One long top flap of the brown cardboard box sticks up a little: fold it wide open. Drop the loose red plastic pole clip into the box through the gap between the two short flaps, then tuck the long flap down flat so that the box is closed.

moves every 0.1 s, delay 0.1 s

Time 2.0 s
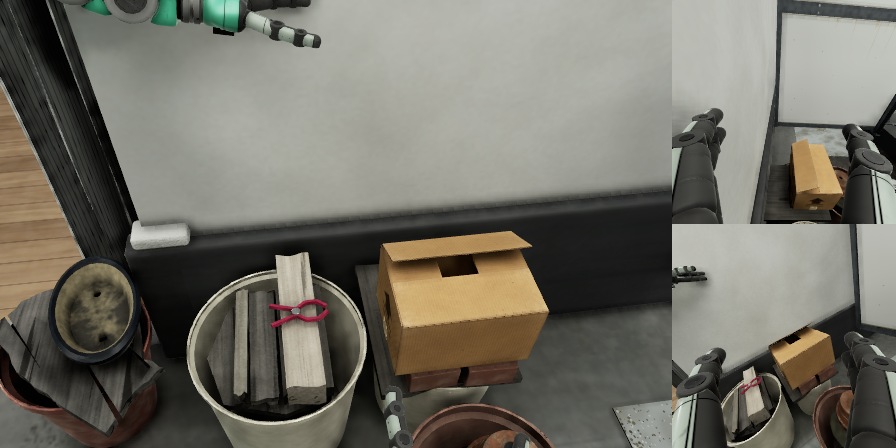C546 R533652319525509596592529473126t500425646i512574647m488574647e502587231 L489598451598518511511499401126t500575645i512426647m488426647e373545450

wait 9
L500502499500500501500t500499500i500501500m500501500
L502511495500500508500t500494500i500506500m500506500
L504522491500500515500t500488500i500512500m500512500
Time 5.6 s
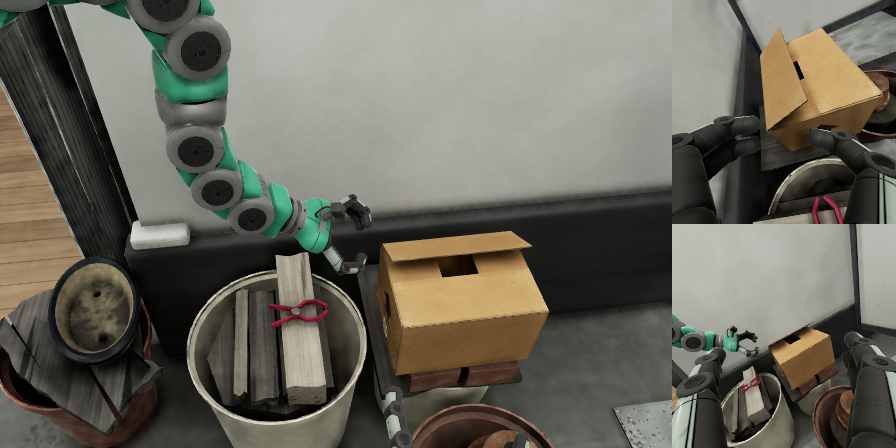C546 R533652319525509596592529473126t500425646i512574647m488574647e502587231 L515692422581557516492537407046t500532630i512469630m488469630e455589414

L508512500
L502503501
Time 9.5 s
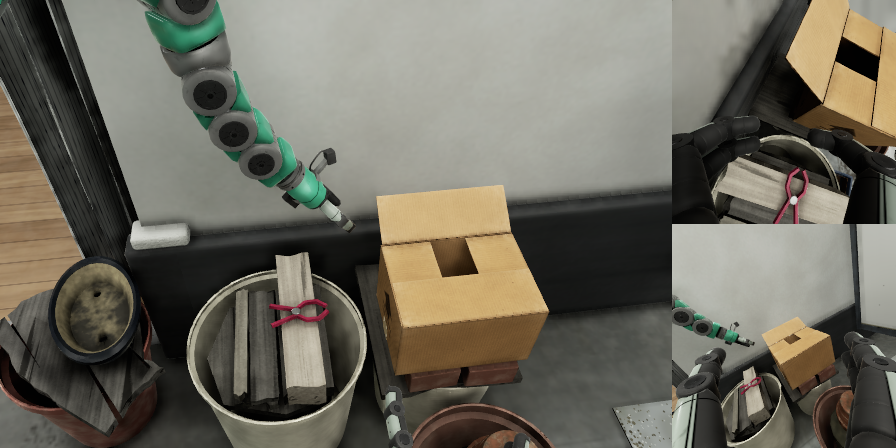C546 R533652319525509596592529474126t500425646i512574647m488574647e502588231 L502697444557581512543483411046t500532630i512469630m488469630e448579433

L476514474499507518500
L478516475499508517500
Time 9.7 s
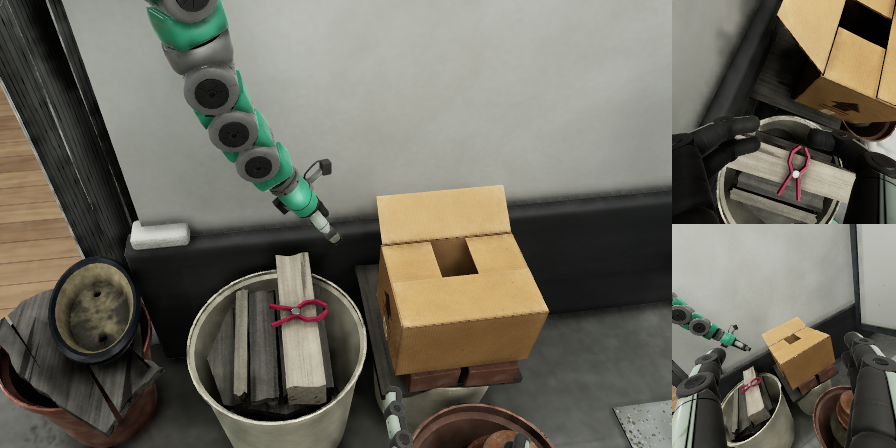C546 R533652319525509596592529474126t500425646i512574647m488574647e502587231 L495701436544589508539489409046t500532630i512469630m488469630e452577428

L479519475499508517500
L482522474498509517500
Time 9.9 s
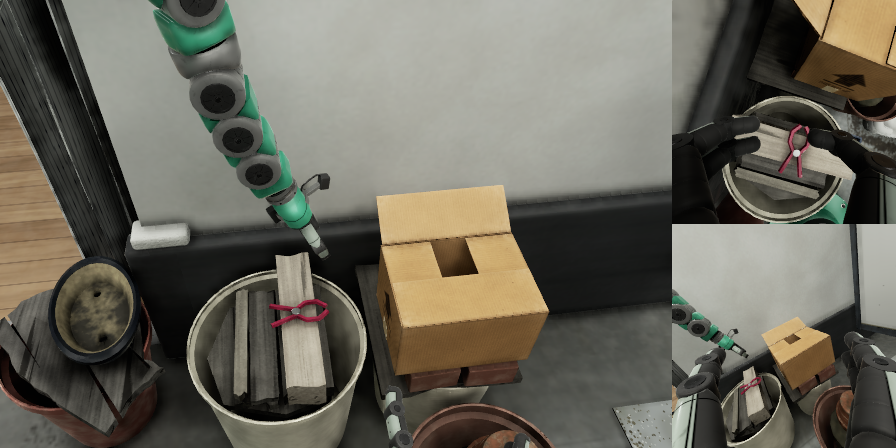C546 R533652319525509596592529473126t500425646i512574647m488574647e502587231 L490705431534594505535493407046t500532630i512469630m488469630e454578424

L484525475498509516500
L485531479499509516500
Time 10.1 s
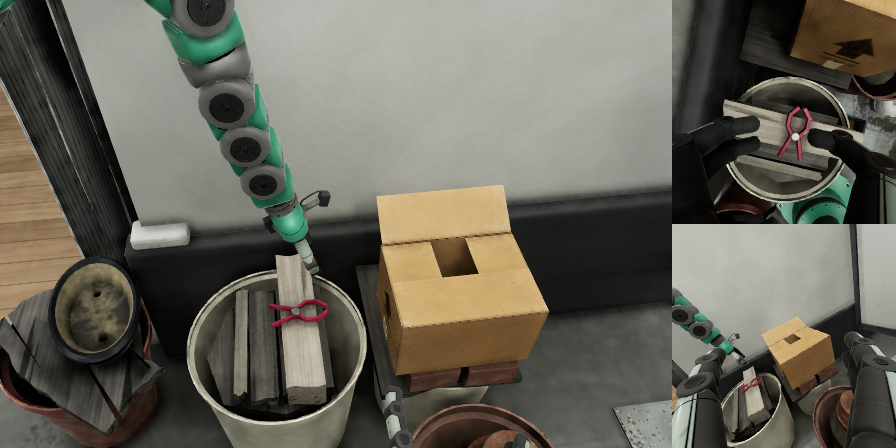C546 R533652319525509596592529473126t500425646i512574647m488574647e502587231 L487708426525597503531495405046t500532630i512469630m488469630e455579423

R500500500 L488535481500509515500e518532476
L491536484500508512500
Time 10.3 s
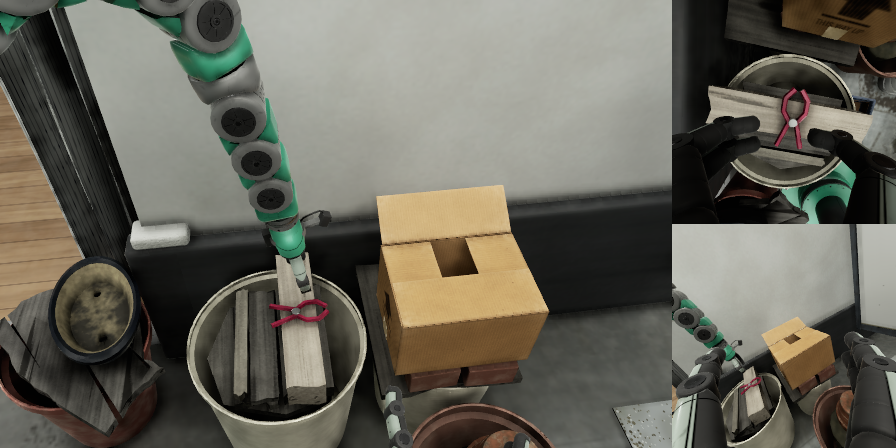C546 R533652320525509596592529473126t500425646i512574647m488574647e502587231 L482717421511599500523497403046t500532630i512469630m488469630e459588418

L495533489500506509500
R500500500 L499519496501503505500
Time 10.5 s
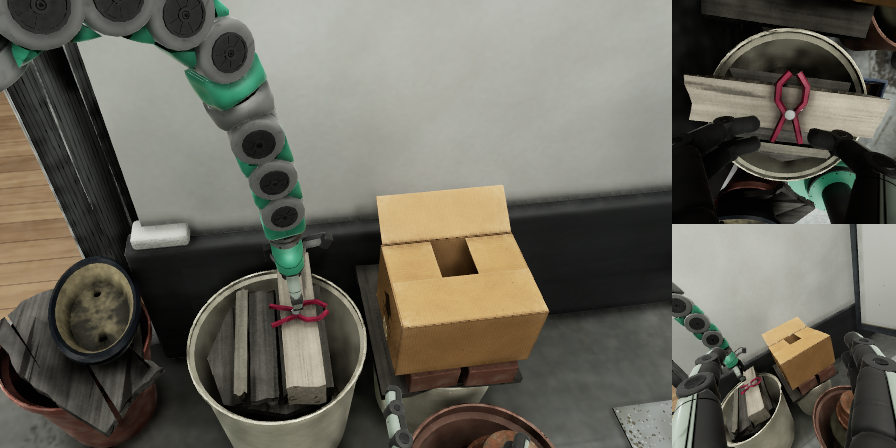C546 R533652320525509596592529473126t500425646i512574647m488574647e502587231 L480723418504600499519498402046t500532630i512469630m488469630e461592415

L499507498
hold
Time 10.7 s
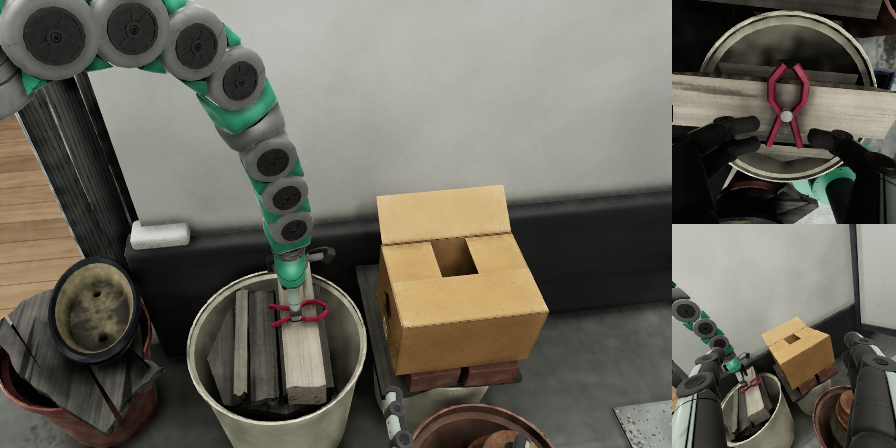C546 R533652319525509596592529473126t500425646i512574647m488574647e502587231 L480728417500600499516499401046t500532630i512469630m488469630e464597411

hold
L501508500
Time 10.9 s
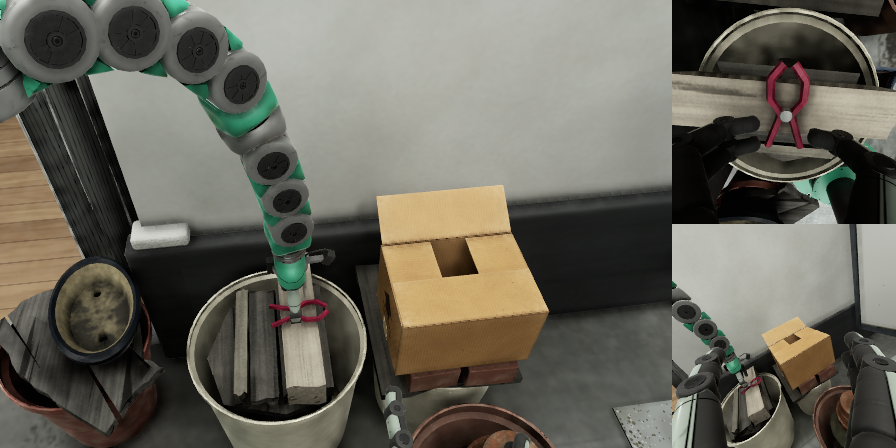C546 R533652319525509596592529473126t500425646i512574647m488574647e502588231 L480728417500600500516500401046t500532630i512469630m488469630e464597411

L502517500500501499500
L502517501
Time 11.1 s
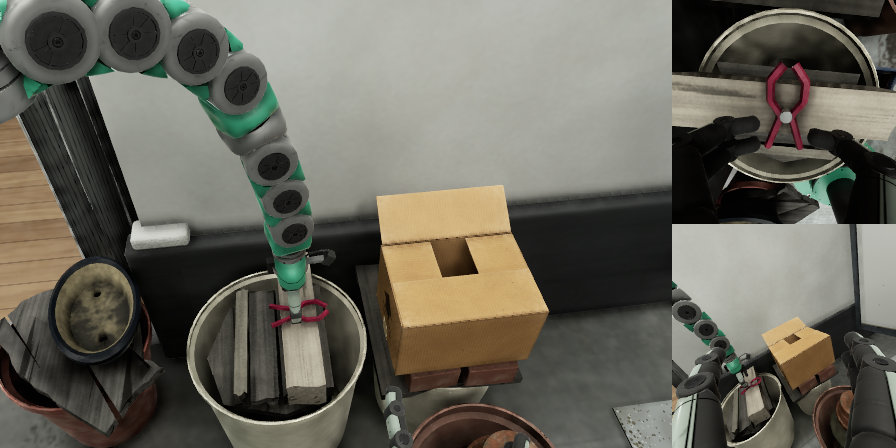C546 R533652320525509596592529473126t500425646i512574647m488574647e502588231 L480731417500600500516500401046t500532630i512469630m488469630e465601410

L501514501
L500512500
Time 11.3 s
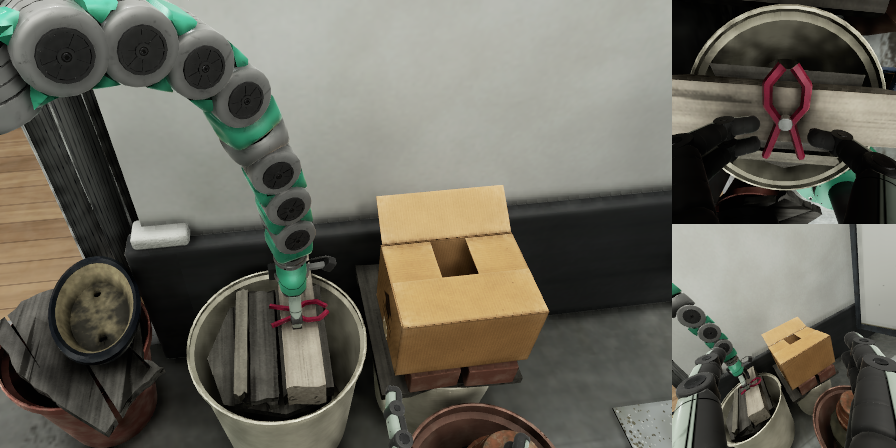C546 R533652320525509596592529473126t500425646i512574647m488574647e502588231 L480733417500600500515500401046t500532630i512469630m488469630e465603410

L500511500
hold
